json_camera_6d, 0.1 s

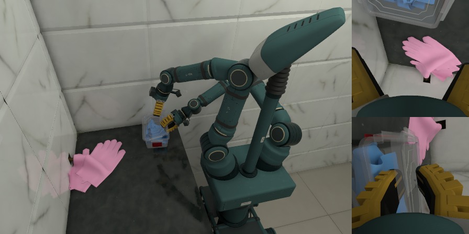R -60 53 1301, -83 56 -5, -39 -63 -67, 17. L -101 -53 1198, -38 65 66, 9 73 -67, 87. Camera 1003, 1 -76 -65
{"right": {"position": [-0.060, 0.053, 1.301], "rotation": [0.407, 0.534, -0.741, -0.386, -0.634, -0.670], "gripper": 0.017}, "left": {"position": [-0.101, -0.053, 1.198], "rotation": [0.921, 0.197, 0.338, 0.090, 0.734, -0.673], "gripper": 0.087}}

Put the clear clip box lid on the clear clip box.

{"right": {"position": [-0.061, 0.049, 1.296], "rotation": [0.393, 0.512, -0.764, -0.406, -0.649, -0.643], "gripper": 0.024}, "left": {"position": [-0.101, -0.053, 1.198], "rotation": [0.921, 0.196, 0.338, 0.090, 0.734, -0.673], "gripper": 0.087}}
